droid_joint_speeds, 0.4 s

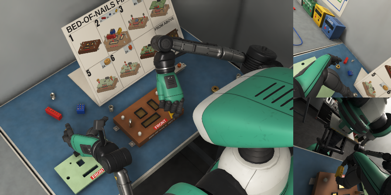R joints 65 40 -50 103 111 -109 -88, 377 -108 76, 0 11 -99, -88 46 5, 20, tips 15 22 124, 15 69 125, 6 45 63, -10 43 56, -22 41 51. L joints 11 13 -12 137 1 -74 101, 518 125 112, 63 -67 -40, -64 -74 22, 96, tips 15 12 123, 21 -106 124, 4 -106 125, -13 -107 122, -28 -104 102. Torso joints 236. Camera -102 498 1156, 42 -43 -80, -73 -68 -1

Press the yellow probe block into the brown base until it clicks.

[0.75, -0.35, -0.76, -0.93, 0.18, -0.27, -1.01, 0.95, 0.000, 0.000, 0.000, 0.000, 0.000, 0.000, 0.000, 0.000, 0.000, 0.000, 0.000, 0.000, 0.000, 0.000, 0.000, 0.00, 0.00, 0.00, 0.00, 0.00, 0.00, 0.00, 0.00, 0.000, 0.000, 0.000, 0.000, 0.000, 0.000, 0.000, 0.000, 0.000, 0.000, 0.000, 0.000, 0.000, 0.000, 0.000, 0.001]
